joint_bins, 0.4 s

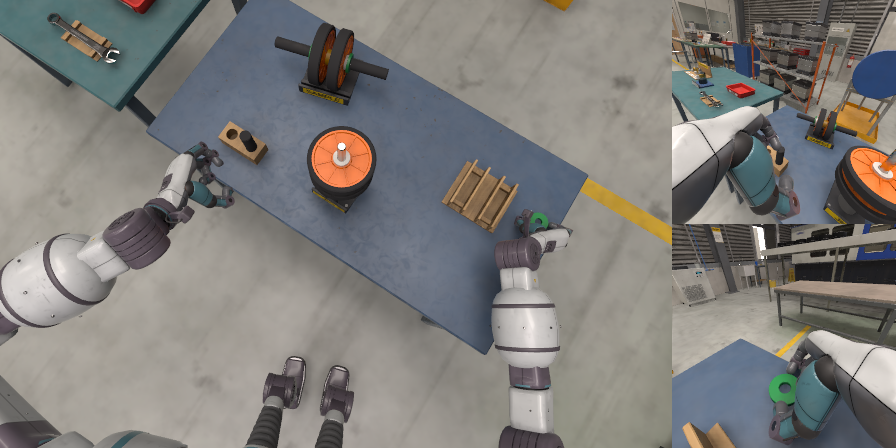R joints 32 40 -19 88 -4 -72 123, 741 -553 4, 56 0 -83, -1 -100 0, 32, tips 24 22 137, 24 94 138, 8 54 92. L joints 39 70 -27 136 34 -65 104, 614 265 300, 33 -51 -80, -84 -54 0, 29, tips 24 -24 133, 24 -92 135, 8 -54 93. Torso joints 505. Camera 408 -39 1154, 18 5 -98, 21 -98 -1

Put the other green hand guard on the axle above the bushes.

128 128 128 127 128 129 128 58 128 128 130 128 127 129 128 127 127 128 128 128 128 128 128 128 64 128 128 128 128 128 128 128 128 128 128
